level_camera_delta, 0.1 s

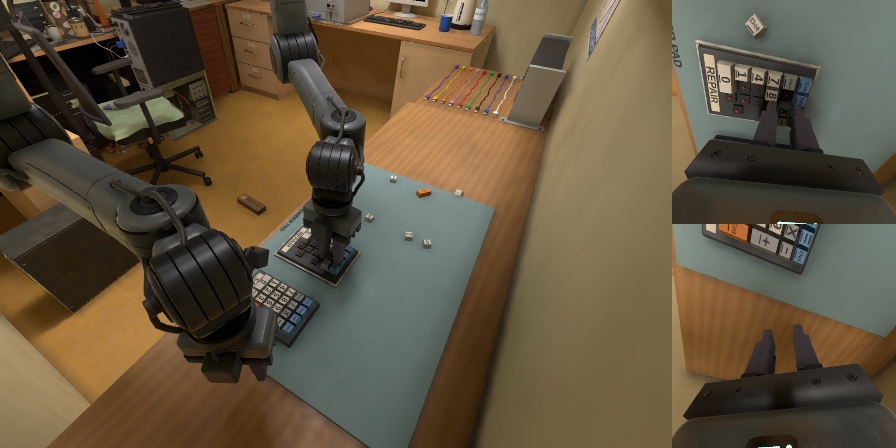R -112 437 159, 0 100 0, 100 0 -3, 28. L 0 484 400, 0 100 1, 86 0 -51, 22. Base. Camera 537, 1 71 70, 100 -2 0

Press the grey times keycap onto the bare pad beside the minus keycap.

R500500500 L500496500499500499478 B500500500
